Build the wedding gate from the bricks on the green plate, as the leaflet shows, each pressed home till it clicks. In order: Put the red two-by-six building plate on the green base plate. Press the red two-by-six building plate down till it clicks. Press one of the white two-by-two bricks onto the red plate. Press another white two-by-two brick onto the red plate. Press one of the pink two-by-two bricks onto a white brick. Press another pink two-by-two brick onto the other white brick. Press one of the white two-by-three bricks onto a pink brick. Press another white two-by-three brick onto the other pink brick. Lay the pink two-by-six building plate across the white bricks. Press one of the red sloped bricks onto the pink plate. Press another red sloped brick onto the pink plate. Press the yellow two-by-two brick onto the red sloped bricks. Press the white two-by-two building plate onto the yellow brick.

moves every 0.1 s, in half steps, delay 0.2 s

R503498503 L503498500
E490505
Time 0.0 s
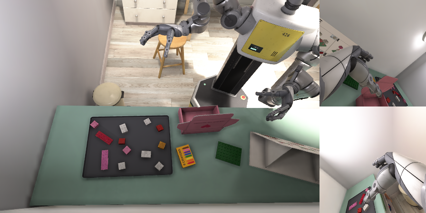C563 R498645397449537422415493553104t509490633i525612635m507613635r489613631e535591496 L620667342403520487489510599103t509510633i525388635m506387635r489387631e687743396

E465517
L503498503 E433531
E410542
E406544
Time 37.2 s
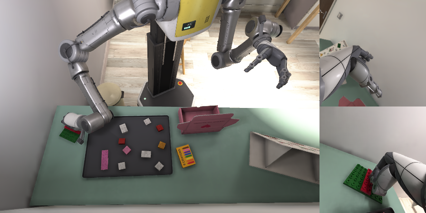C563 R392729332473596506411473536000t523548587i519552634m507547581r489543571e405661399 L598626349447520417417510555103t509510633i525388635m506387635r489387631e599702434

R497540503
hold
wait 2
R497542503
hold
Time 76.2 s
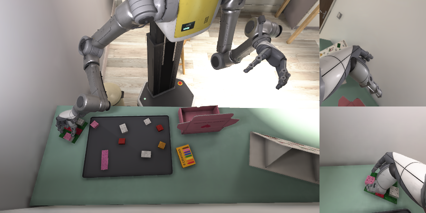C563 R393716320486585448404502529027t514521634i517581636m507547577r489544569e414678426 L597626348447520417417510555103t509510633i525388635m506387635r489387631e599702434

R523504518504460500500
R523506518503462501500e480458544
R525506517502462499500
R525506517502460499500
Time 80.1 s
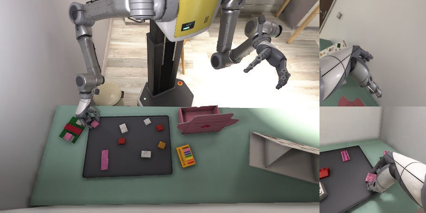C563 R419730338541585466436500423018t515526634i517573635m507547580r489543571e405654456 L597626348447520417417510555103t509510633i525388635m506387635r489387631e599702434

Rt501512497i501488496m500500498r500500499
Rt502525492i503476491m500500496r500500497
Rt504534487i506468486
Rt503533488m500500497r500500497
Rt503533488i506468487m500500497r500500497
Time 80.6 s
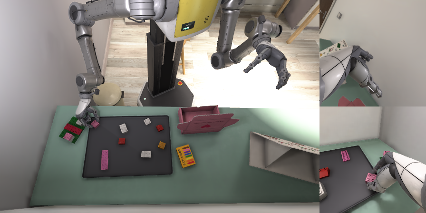C563 R419730338541585466436500423015t515528634i516570635m507547578r489543570e405654456 L597626348447520417417510555103t509510633i525388635m506387635r489387631e599702434

Rt503533488m500500497r500500497
Rt503533488m500500497r500501497
R501496502t503533488m500500497r500501497
R501486502500502500500t503534487m500500497r500501497e493488499
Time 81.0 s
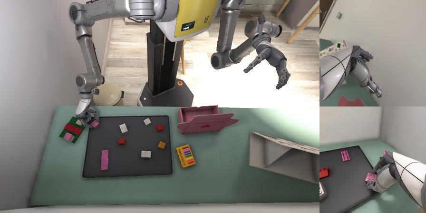C563 R419730338541585466436500423014t515529634i516570635m507547574r489543566e405654456 L597626348447520417417510555103t509510633i525388635m506387635r489387631e599702434

R499474503500506500500t503534487m500500497r500501497e493482503
R497462503500514500500t503533487m500500497e498488510
R495456504500522500500t503533487m500501497r500501498e507500516
R493464505500530500500t503533487r500501499e514514518
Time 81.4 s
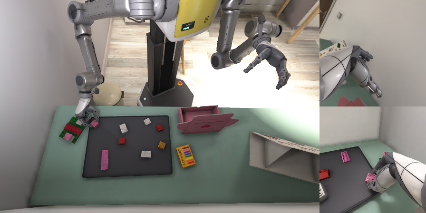C563 R419728338540585465435500424014t515529634i516570635m507547571r489545562e404652456 L597626348447520417417510555103t509510633i525388635m506387635r489387631e599702434

R490474502498536501500t503533487r500502499e524532514
R488488503498538501500t502533487i506468486e528544509
R488494503500538500500t502533488
R488500503500538500500t502533488
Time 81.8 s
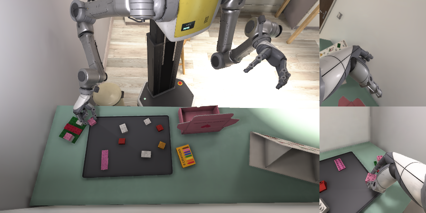C563 R417721338532585458421500439014t515529633i516570635m507548568r489546560e407654459 L597626349447520417417510555103t509510633i525388635m506387635r489387631e599702434

R488500503500540500500t502533487
R486502504500540500500t502533487
R485500506500538500500t502533487e530548484
R485500506500538500500t502533487e527544482
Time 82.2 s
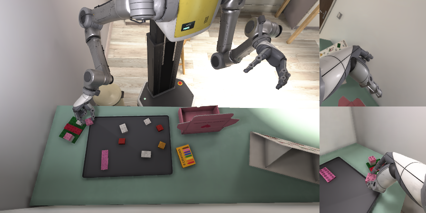C563 R414720338520585451407500462014t515529634i517570635m507548568r489547560e414665459 L597626348447520417417510555103t509510633i525388635m506387635r489387631e599702434

R484496507500538500500t502533487e527544477
R482494508501538502500t502533488e526542475
R480492509501538502500t502533488e525540472
R479490507500538500500t502533488e522538466
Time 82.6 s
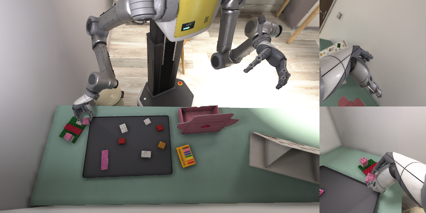C563 R410720339507585447401501489014t515529633i517570635m507548568r489547560e420674456 L597626348447520417417510555103t509510633i525388635m506387635r489387631e599702434

R479488507500538500500t502533487e522538462
R481490506500538500500t502533487e523538459
R483494505501536502500t502533487e523536457
R484502503501532502500t502533488e520530461
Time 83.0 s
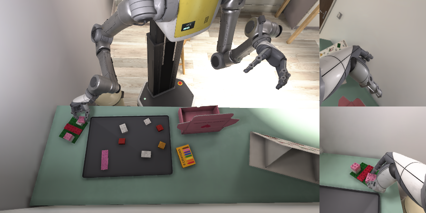C563 R405719341492585447401501516014t515529634i517570635m507548568r489547560e425682450 L597626348447520417417510555103t509510633i525388635m506387635r489387631e599702434

R487508501500526500500t502533488
R492514501500516500500t502533487
R495516502500508500500t502533487
R497512503501504502500t502533487
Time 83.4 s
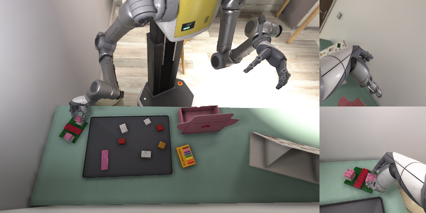C563 R401719341481585450407501537014t515529634i517570635m507548568r489547560e429688443 L597626348447520417417510555103t509510633i525388635m506387635r489387631e599702434

Rt502533488
Rt502533488
Rt501533488
Rt501533487
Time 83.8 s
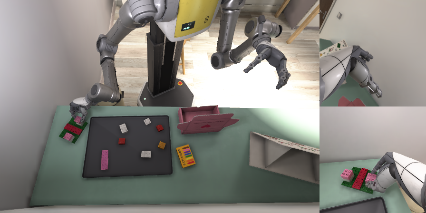C563 R400722341478585452409500541014t515529634i517570635m507548568r489547560e431690442 L597626349447520417417510555103t509510633i525388635m506387635r489387631e599702434

R501500502499502498500t501533487
R498504501t501533487
R498508501t501533488
R498510501t501533488
R501506502t501533488
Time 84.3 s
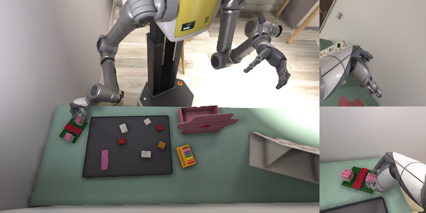C563 R400723341478585452409501542014t515529634i517570635m507548568r489547560e431690441 L597626348447520417417510555103t509510633i525388635m506387635r489387631e599702434

Rt501533487
Rt501533488
Rt501533488
Rt501533488
R501504502t501533488
R501510502t501533488
R501514502t501533487
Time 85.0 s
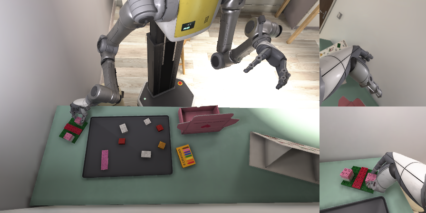C563 R400724341478585452409501542014t515529634i517570635m507548568r489547560e432690441 L597626348447520417417510555103t509510633i525388635m506387635r489387631e599702434

R501520502t501533487e498500501
R501520502t501533488
R501520502t501532488
Rt503532488
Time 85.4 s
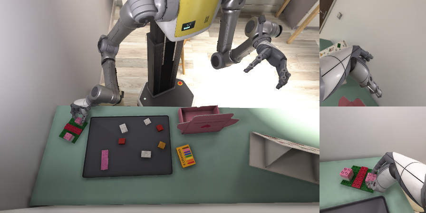C563 R400725341478584451409500542014t515529633i517570635m507548568r489547560e432691442 L598626349447520417417510555103t509510633i525388635m506387635r489387631e599702434

Rt503532488
Rt503532488
Rt503532488
Rt502525492i503475491
R501510502t501509498i501491498
R501502502t500499500i501500500
R499498503i501500500
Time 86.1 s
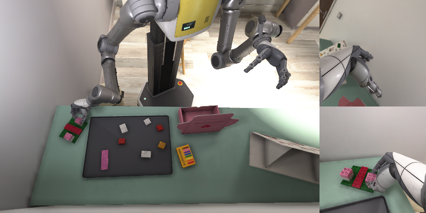C563 R400725341478584451409500542014t515529633i517570635m507548568r489547560e432690442 L598626349447520417417510555103t509510633i525388635m506387635r489387631e599702434

R501496502t500499500i501500500
R501494502i500501500
R501492502t500498500i500502500
R503484501500498500500t499493500i499507500m500499504r500498503
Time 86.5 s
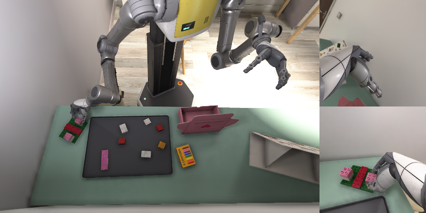C563 R400725341478585452409501542017t515527634i517572635m507548568r489547560e431691442 L597626348447520418417510555103t509510633i525388635m506387635r489387631e599702434

R506472499500494500500t498492500i499509500m500498507r500497507
R517460495500484500500t499494500i499507500m500498508r500497507e479482507
R530456489500474500500t500498500i500503500m500500507r500498507e474476509
R545462482500466500500m500501505e474476511
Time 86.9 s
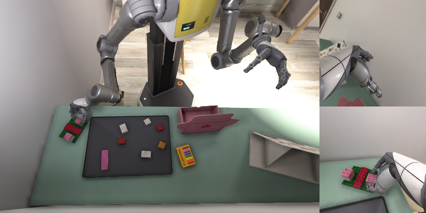C563 R400722341479585451408501540025t514522634i517579635m507547571r489545563e431690442 L597626348447520417417510555103t509510633i525388635m506387635r489387631e599702434

R556476478500462500500m500501504r500500503e480480509
R561486475498462501500e481482506
R565494474497460499500r500500501
R566500471499460498500
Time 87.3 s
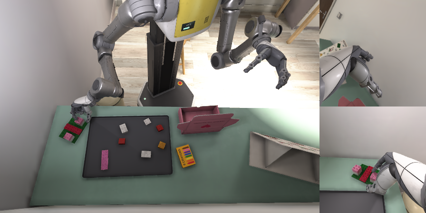C563 R409715337490585448402500520029t514520634i517582635m507547579r489543570e426686443 L597626349447520417417510555103t509510633i525388635m506387635r489387631e599702434

R566502471499460498500
R568504470499460498500e481484491
R568506470497460499500e477482488
R568506470498460501500
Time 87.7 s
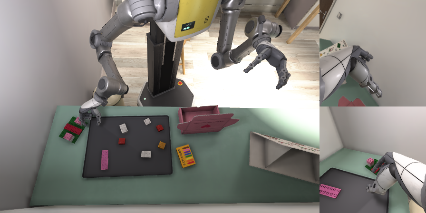C563 R423715330504585447400500492029t514520634i517582635m507547580r489543571e423683443 L597626348447520417417510555103t509510633i525388635m506387635r489387631e599702434

R568506470500460500500
R570504469499460498500
R570504469499460498500e478486470
R569502467497460499500e475482463
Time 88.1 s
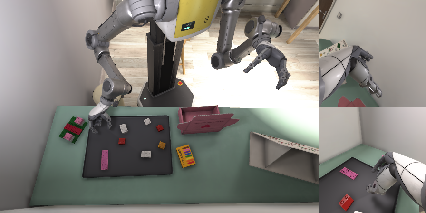C563 R437716324518585450406500465029t514520634i517582635m507547580r489543571e419681440 L597626348447520417417510555103t509510633i525388635m506387635r489387631e599702434

R569502467497460499500
R567502468499460498500
R567502468499460498500
R567500468499460498500
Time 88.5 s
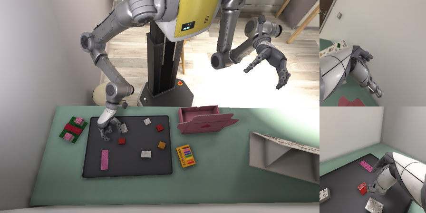C563 R452718317532584457420500440029t514520634i517582635m507547580r489543571e415678432 L597626348447520417417510555103t509510633i525388635m506387635r489387631e599702434

R565500469500460500500e475476439
R565500469500460500500e475472434
R562500468499460498500e479472433
R562500468499460498500e485472430
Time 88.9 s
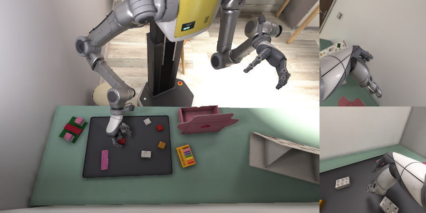C563 R466718311543584467439500420029t514520634i517582635m507547580r489543571e411675422 L597626348447520417417510555103t509510633i525388635m506387635r489387631e599702434

R562500468499460498500e487470425
R561502471499460498500e490470423
R560504472499462498500e495470424
R550506476500468500500e500474430
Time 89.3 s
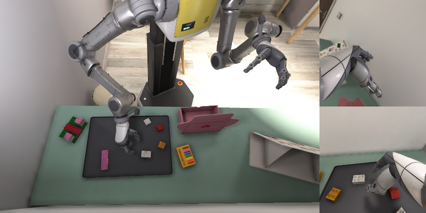C563 R479719305550584481464500407029t514520634i517582635m507547580r489543571e408669408 L597626348447520417417510555103t509510633i525388635m506387635r489387631e599702434

R541506480500474500500e505480441
R528510485499482498500e506488458
R518510492499488498500
R508506499
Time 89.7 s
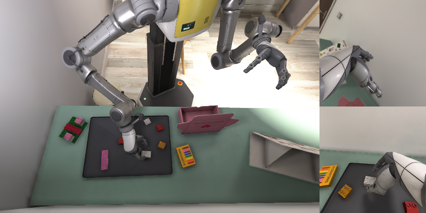C563 R490721300554584493487500401029t514520634i517582635m507547580r489543571e408665394 L597626348447520417417510555103t509510633i525388635m506387635r489387631e599702434

R503500501
hold
hold
R500512500t500503500i499497500
R499526498499500503500t501504501i500495500
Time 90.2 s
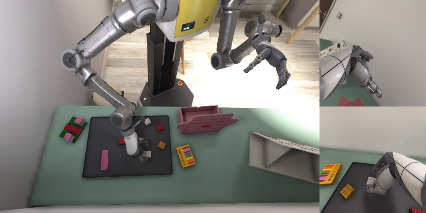C563 R493723299555584496492500400029t514520634i517582635m507547580r489543571e408664391 L597626349447520417417510555103t509510633i525388635m506387635r489387631e599702434

R500532500
R501528502t500504500i500495500
R499520503t501504500i500495500
R501510502t501505500i500495500
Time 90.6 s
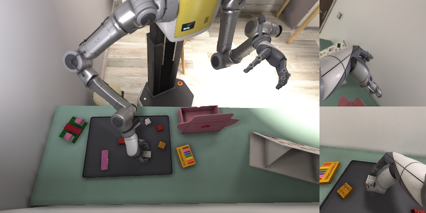C563 R492727298554584495492500400024t514523634i516578635m507547580r489543571e410667391 L597626348447520417417510555103t509510633i525388635m506387635r489387631e599702434

Ri500495500
Rt501504500i500495500
Rt500506499i500494499
Rt502519494i503482494m500500497r500501498
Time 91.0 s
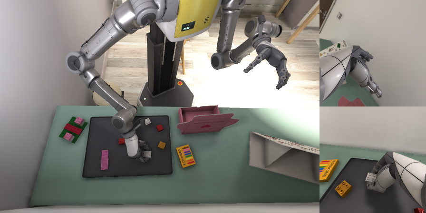C563 R492730298554584495492500400017t515527634i516573636m507547580r489543571e411669392 L597626348447520417417510555103t509510633i525388635m506387635r489387631e599702434

R499496503t503531489i505470488r500500497
R497484503500502500500t504534487i506467486m500500496r500500497
R493472505500508500500t504535487i505467486m500500497r500500497
R480462509500516500500t504534487m500500497r500500497
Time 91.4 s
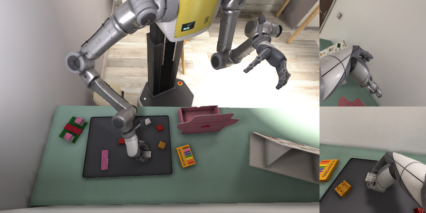C563 R492730298554584495492500400014t515529634i517571635m507547578r489544569e411669392 L597626348447520417417510555103t509510633i525388635m506387635r489387631e599702434

R464458514500526500500t503534487m500500497r500500497
R448462516500532500500t503534487m500500497r500501497
R438472519500536500500t503534487m500500497r500501497
R433482521500540500500t503534487m500500497r500501497
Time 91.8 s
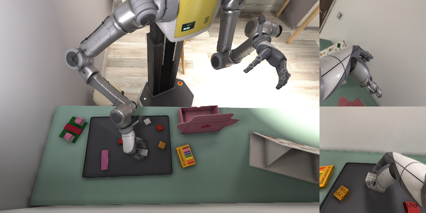C563 R487722299553584488478500402013t515529634i516571635m507547574r489544565e409668397 L597626348447520418417510555103t509510633i525388635m506387635r489387631e599702434

R430488520498540501500t503534487m500500497r500501497e507522560
R430492520498540501500t503534487m500500497e510522557
R428494521500540500500t503534487m500501498r500501499e512522552
R426496522500540500500t503534487m500501498r500501499e514522551
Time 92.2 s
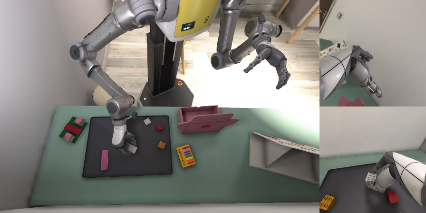C563 R472719302547584474453500412014t515529634i516571635m507548570r489545561e409671409 L597626349447520418417510555103t509510633i525388635m506387635r489387631e599702434

R426494520500540500500t503534487e516520546
R426494520500540500500t503534487e517518538
R426494520501540502500t503534487e517518534
R424492521499540503500t503534487e516518530
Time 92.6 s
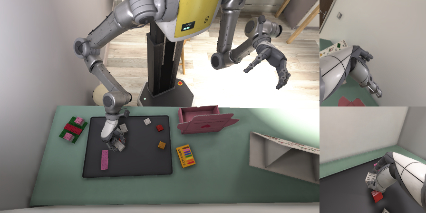C563 R457718306539584462430500428014t515529634i516571635m507548568r489546560e411675420 L597626348447520417417510555103t509510633i525388635m506387635r489387631e599702434

R426490520498540501500t503534487e515516524
R426490520500542500500t503534487e514516518
R427490519501542502500t503534487e516516512
R427490519501540502500t503534487e517516508
